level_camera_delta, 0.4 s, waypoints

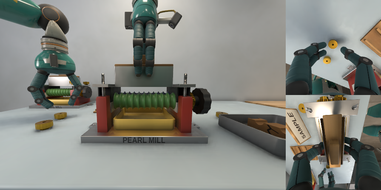R 2 -34 239, -2 100 -2, -1 -2 -100, 41, tips 0 -28 144, 12 30 146, -12 30 146. L -257 51 293, 0 100 0, 85 0 53, 36, tips 0 27 145, 12 -26 146, -12 -26 146. Base. Head 1 6. Camera 105, 0 10 99, 100 0 0

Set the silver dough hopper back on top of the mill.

R500504500501500499501t500498500i500501500m500501500 L500500499500500500499t500500500i500500500m500501500 B500500500 E499500
